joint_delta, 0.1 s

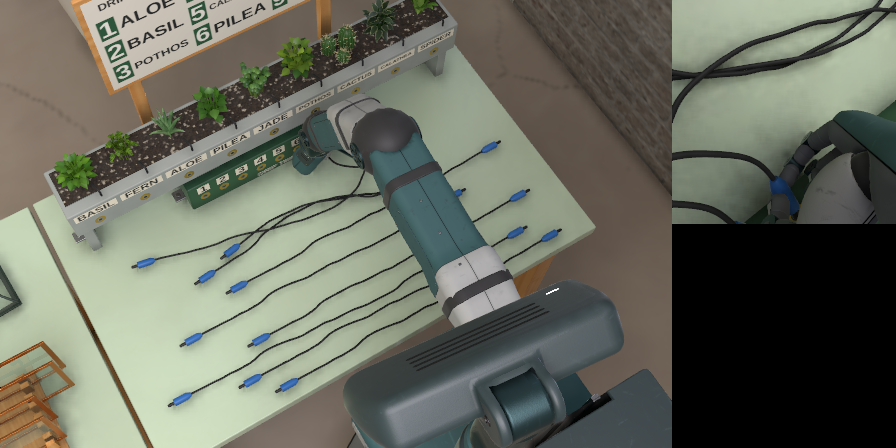R joints 3 78 72 9 -108, 689 -70 30, 43 -60 -68, 3 76 -65, 2, tips 18 34 106, 20 58 108, 7 45 63. Torso joints 781. Base. Camera -135 363 1684, 36 -20 -91, -50 -87 -1

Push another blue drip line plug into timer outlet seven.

R500504489506500498t501507497i501491495m500500499 B500500500
